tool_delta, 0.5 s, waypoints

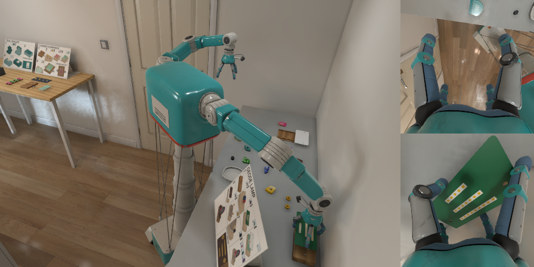R 489 981 688, 0 100 1, 94 0 -34, 86, tips 0 -52 123, 91 0 113, 0 48 123, -87 0 116. L 183 619 1560, 0 100 0, 54 0 -84, 126, tips 0 73 123, 73 0 123, 0 -73 123, -73 0 123. Base. Camera 1058, 1 57 82, 100 -2 0

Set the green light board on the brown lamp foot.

R500500507500500500485t500504500i500500500m500494500r497500497 L500499500500500500500 B500500500
